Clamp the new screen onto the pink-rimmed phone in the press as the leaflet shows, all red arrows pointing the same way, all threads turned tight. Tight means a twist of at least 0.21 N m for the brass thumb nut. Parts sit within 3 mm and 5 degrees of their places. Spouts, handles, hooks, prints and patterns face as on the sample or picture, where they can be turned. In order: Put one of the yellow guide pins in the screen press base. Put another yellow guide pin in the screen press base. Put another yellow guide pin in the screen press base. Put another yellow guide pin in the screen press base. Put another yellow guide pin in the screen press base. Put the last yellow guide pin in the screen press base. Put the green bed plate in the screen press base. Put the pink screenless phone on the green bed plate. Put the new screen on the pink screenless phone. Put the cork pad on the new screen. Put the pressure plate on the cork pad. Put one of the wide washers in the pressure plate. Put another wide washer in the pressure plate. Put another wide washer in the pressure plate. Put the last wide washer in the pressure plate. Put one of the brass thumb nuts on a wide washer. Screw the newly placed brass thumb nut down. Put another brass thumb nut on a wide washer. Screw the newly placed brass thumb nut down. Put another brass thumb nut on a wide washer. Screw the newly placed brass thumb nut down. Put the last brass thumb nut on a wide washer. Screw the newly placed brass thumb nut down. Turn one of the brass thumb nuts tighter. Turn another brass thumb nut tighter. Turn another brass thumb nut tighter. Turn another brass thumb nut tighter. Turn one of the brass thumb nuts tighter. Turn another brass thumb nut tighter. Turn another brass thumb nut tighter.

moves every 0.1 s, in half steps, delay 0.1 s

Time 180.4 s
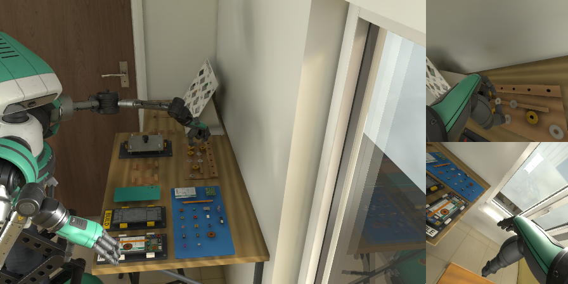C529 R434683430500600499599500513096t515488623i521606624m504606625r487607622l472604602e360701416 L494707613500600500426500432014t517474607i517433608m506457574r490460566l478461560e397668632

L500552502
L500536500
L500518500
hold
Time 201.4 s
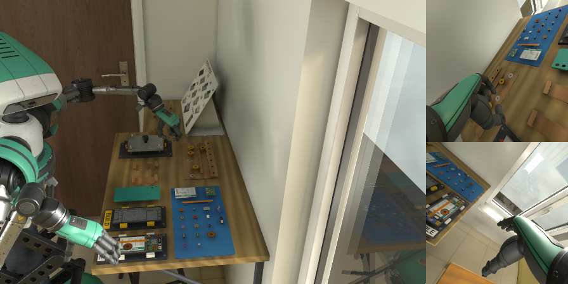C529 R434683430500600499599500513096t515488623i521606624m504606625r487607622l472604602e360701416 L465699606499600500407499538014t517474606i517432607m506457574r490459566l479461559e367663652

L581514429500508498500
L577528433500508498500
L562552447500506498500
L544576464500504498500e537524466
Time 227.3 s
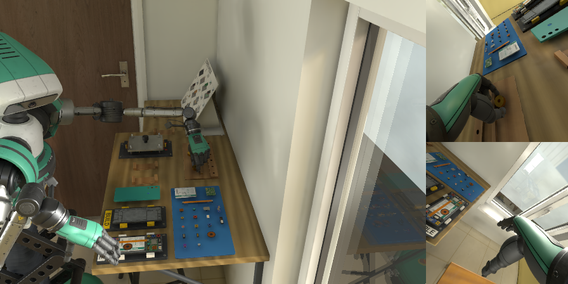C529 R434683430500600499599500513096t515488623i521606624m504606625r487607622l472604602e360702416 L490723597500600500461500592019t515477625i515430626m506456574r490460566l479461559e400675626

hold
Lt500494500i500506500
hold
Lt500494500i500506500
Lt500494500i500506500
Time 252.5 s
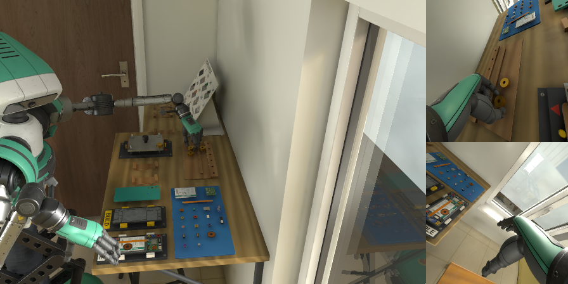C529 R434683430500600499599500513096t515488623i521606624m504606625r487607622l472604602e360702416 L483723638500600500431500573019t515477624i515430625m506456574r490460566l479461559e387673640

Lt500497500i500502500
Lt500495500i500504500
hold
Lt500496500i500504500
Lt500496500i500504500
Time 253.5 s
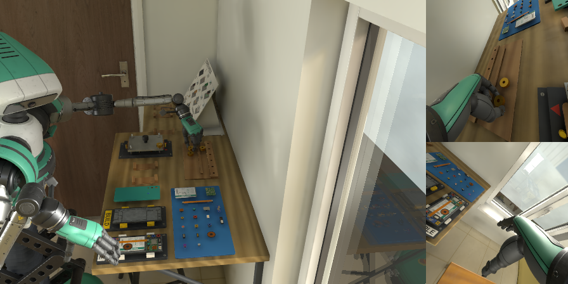C529 R433683430500600499599500513096t515488623i521606624m504606625r487607622l472604602e360702416 L483723638500600500431500573012t515472624i515435625m506456573r490460565l479461559e387673639

Lt500488497i501511497m500500497r500500497l501499498
Lm500500497r500500497l500500498
Lm500500497l500500498
L500496500t501489497m500500497r500500497l500500498
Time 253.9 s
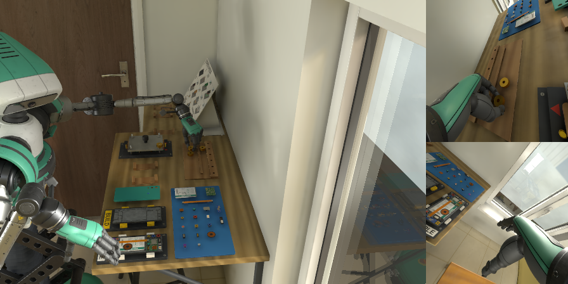C529 R434683430500600499599500513096t515488623i521606624m504606625r487607622l472604602e360702416 L483723638500600500431500573011t515471624i515435625m506456569r490460562l479460555e387673639

L500480500
L500460500m500500497r500499497l500499498
L498436500e498470510
L494420498m500500497
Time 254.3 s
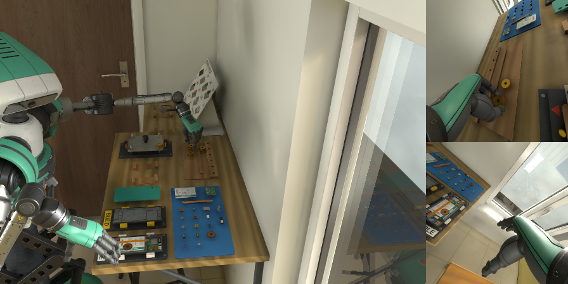C529 R434683430500600499599500513096t515488623i521606624m504606625r487607622l472604602e360702416 L483719638500600500431500573011t515471624i515435625m506456566r491459559l479460553e387672640

L474414493m500499498r499499498l500499499
L450420488
L423440483
L405462478
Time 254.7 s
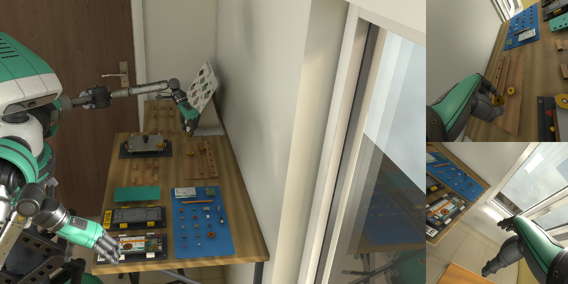C529 R434683430500600499599501513096t515488623i521606624m504606625r487607622l472604602e360701416 L478703637500600500431500573011t515471624i515435625m507455563r490458556l478459551e382666645

L395484474
L393492474
L393498474m500500499r500499499l500499500
L395500474500502502500
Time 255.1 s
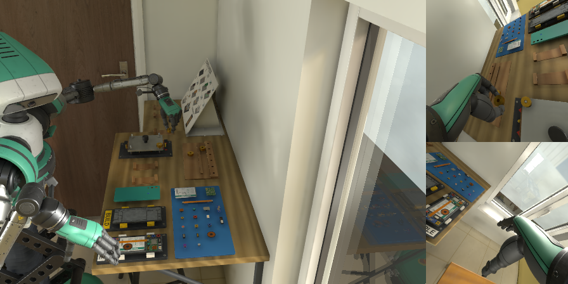C529 R433683430500600499599500513096t515488623i521606624m504606625r487607622l472604602e360702416 L458698632501600501431500572011t515471624i515435625m507455563r490458556l478459551e360664654

L395502474
L395502474
L395506476e396444488
L399514476e401452480
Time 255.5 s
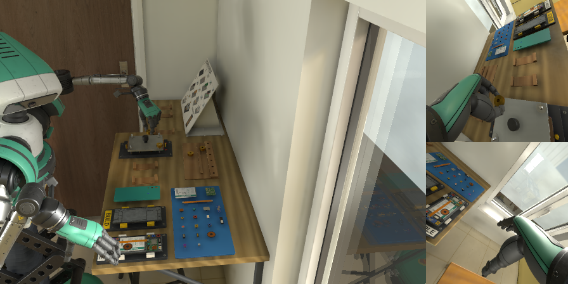C529 R434683430500600499599500513096t515488623i521606624m504606625r487607622l472604602e360701416 L436698627500600501431500573011t515471624i515435625m507455562r490457556l478458551e338654656

L423530481
L450540490
L476544497
L494532500
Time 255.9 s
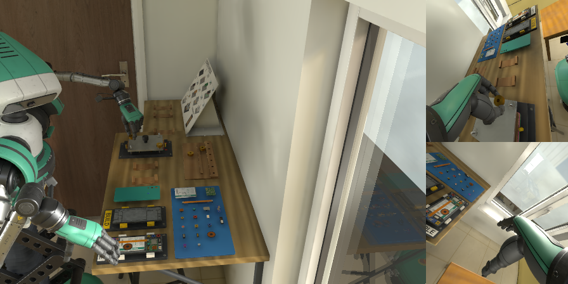C529 R433683430500600499599500513096t515488623i521606624m504606625r487607622l472604602e360701416 L419703623500600501432500573011t515471624i515435625m507455562r490457556l478458551e322646653

L500518500
hold
hold
hold
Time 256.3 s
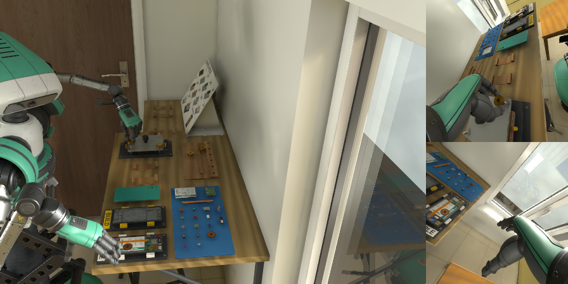C529 R434683430500600499599500513096t515488623i521606624m504606625r487607622l472604602e360701416 L418708623500600500432500573011t515471624i515435625m507455562r490457556l478458551e322646653

hold
L500500500
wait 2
L498504498
L496508498
L498510500
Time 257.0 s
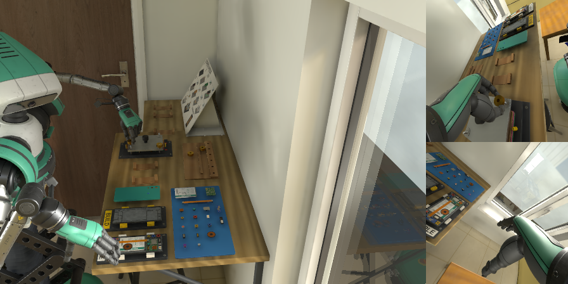C529 R433683430500600499599500513096t515488623i521606624m504606625r487607622l472604602e360701416 L418708623500600500432500573011t515471624i515435625m507455562r490457556l478458551e322646653

L500506500
L502508500
L500508500
L500506500
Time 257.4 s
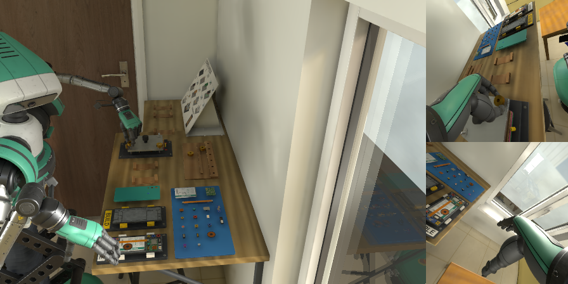C529 R433683430500600499599500513096t515488623i521606624m504606625r487607622l472604602e360701416 L418710623500600500432500573011t515471624i515435625m507455562r490457556l478458551e322646653

hold
hold
hold
hold
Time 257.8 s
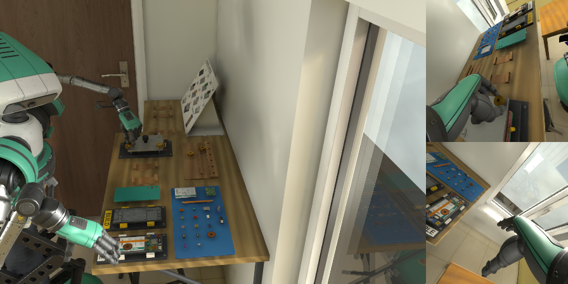C529 R433683430500600499599500513096t515488623i521606624m504606625r487607622l472604602e360701416 L418711623500600500432500573011t515471624i515435625m507455562r490457556l478458551e322646653

L500502500
L500504500
L498506500
L498506500
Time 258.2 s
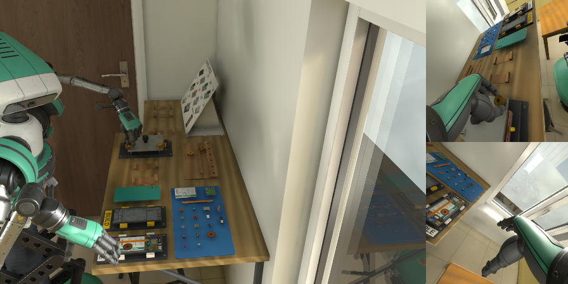C529 R433683430500600499599500513096t515488623i521606624m504606625r487607622l472604602e360701416 L418712623500600500432500573011t515471624i515435625m507455562r490457556l478458551e322646653

L500504500
L500502500
hold
Lt501492498i501508498
Lt500497499i500503499
Lt500501500i500499500
Lt500501500i500499500
Lt500502500i500498500
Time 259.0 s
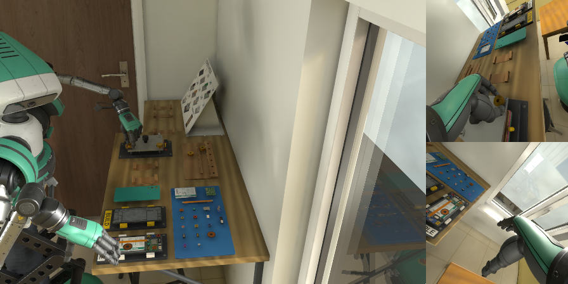C529 R433683430500600499599500513096t515488623i521606624m504606625r487607622l472604602e360701416 L418713623500600500432500573013t514473624i515434625m507455562r490457556l478458551e322646653

Lt500502500i500498500
Lt500505500i500495500m500501502r500501502l500501501
Lt501505500m500501506r500503503l500500503
Lm500500507r500502506l500501504
Lm500500506r500501504l501502506
Lm500500506r500500503
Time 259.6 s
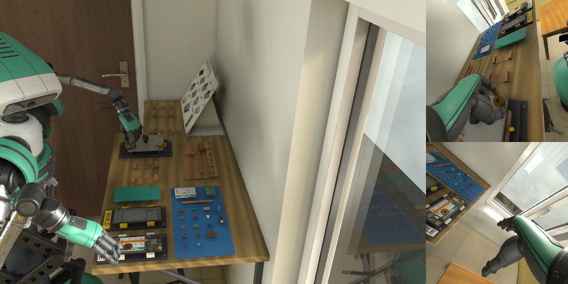C529 R433683430500600499599500513096t515488623i521606624m504606625r487607622l472604602e360701416 L418713623500600500432500573021t515478624i515428625m507456567r490460559l478459554e322646653

Lm500501504r500499504l500501502
L502500498m500501503r500500504l500500502
L516500497r500500502
L532502491m500500501r500500502
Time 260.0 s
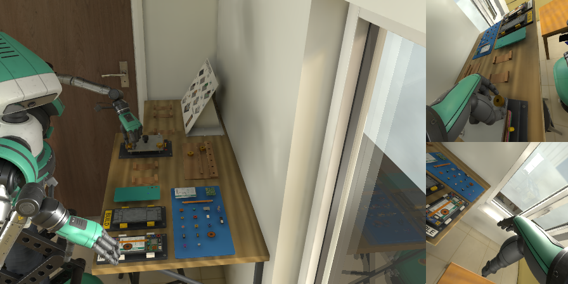C529 R433683430500600499599500513096t515488623i521606624m504606625r487607622l472604602e360701416 L418713623500600500432500573021t515479624i515428625m507457573r490459564l478460558e322646653

L541502488l501500501
L543500482r500500501
L533500469t500493500
L518500459t502491500
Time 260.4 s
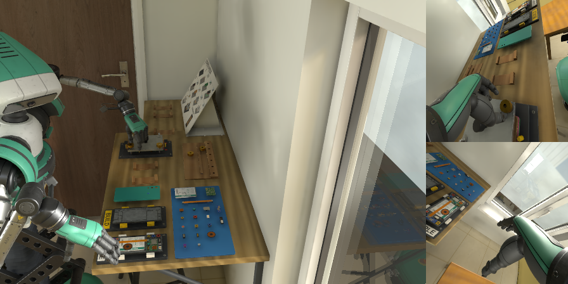C529 R433683430500600499599500513096t515488623i521606624m504606625r487607622l472604602e360701416 L425713621500600500432500573028t513486624i515428625m507457574r490460566l479461559e329650655

L494500460t504491500
L473500469t505493500
L458500488t506497500
L458500510
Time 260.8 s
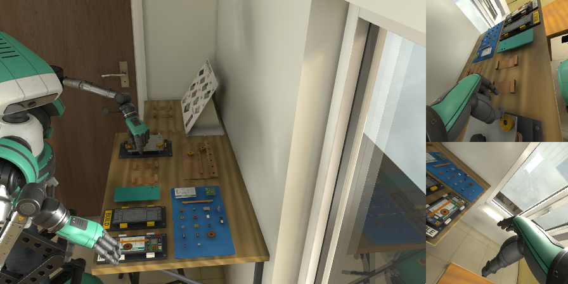C529 R434683430500600499599501513096t515488623i521606624m504606625r487607622l472604602e360701416 L426713614500600500432500573018t514475624i515428625m507457574r490460566l479461560e331651655

L467500529t502503500
L484500537t500504500
L506500538t497507501
L525500531t495507501
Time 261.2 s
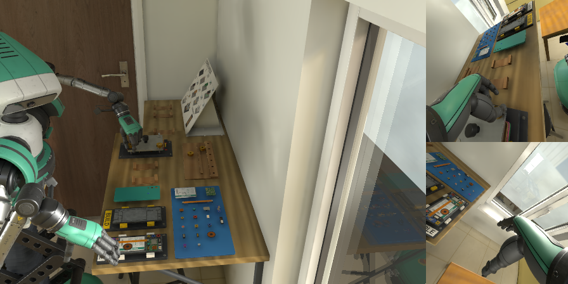C529 R433683430500600499599500513096t515488623i521606624m504606625r487607622l472604602e360701416 L419713618500600500432500573015t520472624i515428625m507457574r490460566l479461560e324646653

L541500516t491506501
L548500496t490501500
L541500476t489493499
L524500459t494488499
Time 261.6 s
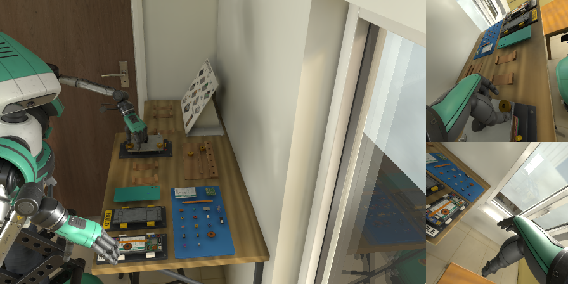C529 R433683430500600499599500513096t515488623i521606624m504606625r487607622l472604602e360701416 L424713621500600500431500573033t516490625i515428625m507457574r490460566l479461560e329649655

L496500458t499488499
L473498467t503490499
L460498490t505495500
L458500508t506499500
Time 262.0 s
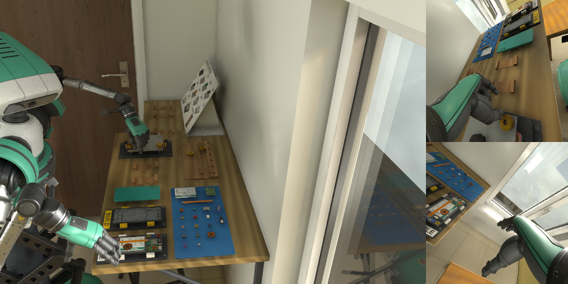C529 R434683430500600499599501513096t515488623i521606624m504606625r487607622l472604602e360701416 L426713614500600501432500573018t508475623i515428625m507457574r490460566l479461560e331650655

L467502529t505503501
L482502539t503508502
L506502542t500512502
L527502535t496512502
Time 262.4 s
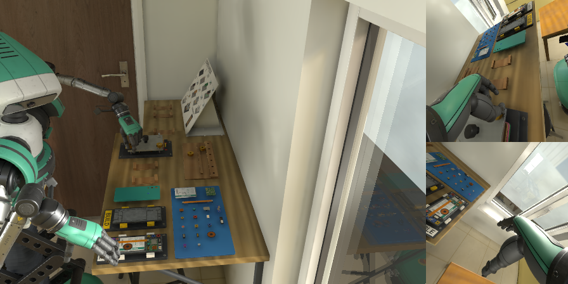C529 R433683429500600500599500513096t515488623i521606624m504606625r487607622l472604602e360701416 L419713617500600500432500573012t519469623i515428625m507457574r490460566l479461560e324646653

L541500518t491511501
L548500498t487505500
L541500476t489496499
L524500461t493490499
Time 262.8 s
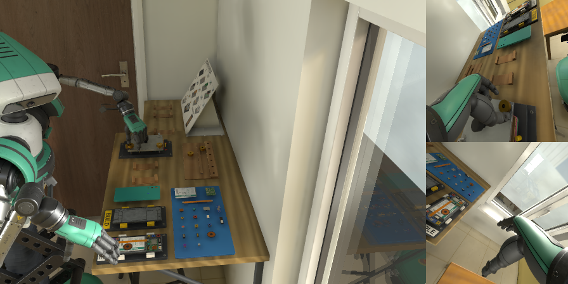C529 R433683430500600499599500513096t515488623i521606624m504606625r487607622l472604602e360701416 L424713621500600500431500573034t517491625i515428625m507457574r490460566l479461560e329649655

L496498458t499488499
L475498467t503488500
L460498488t507492500
L456500508t508497501
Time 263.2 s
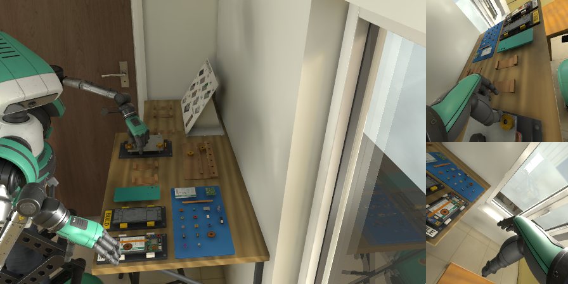C529 R434683430500600499599501513096t515488623i521606624m504606625r487607622l472604602e360701416 L426713614500600501432500573020t507477623i515428625m507457574r490460566l479461560e331650655

L465502527t508503501
L478502539t506508502
L490502546t502512502e482500495
L496500544t497513502
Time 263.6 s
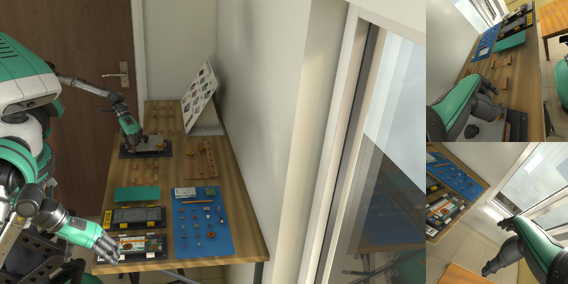C529 R433683429500600499599500513096t515488623i521606624m504606625r487607622l472604602e360701416 L419713617500600500432500573011t520469623i515428625m507457574r490460566l479461560e324646653

L501498526t495510501
Lt496504500
L500498500t497499500
L500498500
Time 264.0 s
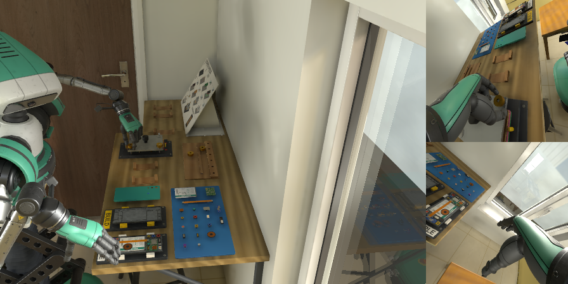C529 R434683430500600499599500513096t515488623i521606624m504606625r487607622l472604602e360701416 L418713623500600500432500573024t517482625i515428625m507457574r490460566l479461560e322646653

Lt499497500
hold
hold
L516500495
L530502491
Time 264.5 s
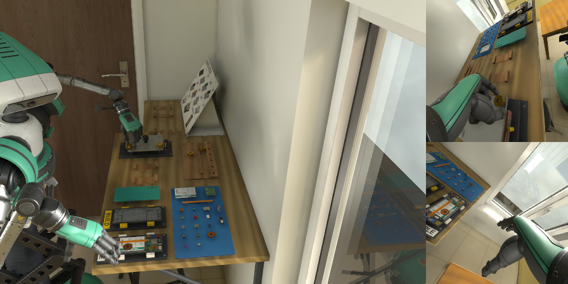C529 R433683430500600499599500513096t515488623i521606624m504606625r487607622l472604602e360701416 L418713623500600500432500573021t515479625i515428625m507457574r490460566l479461560e322646653

L541504488
L541502482
L533500469t501493499
L518500461t503492499
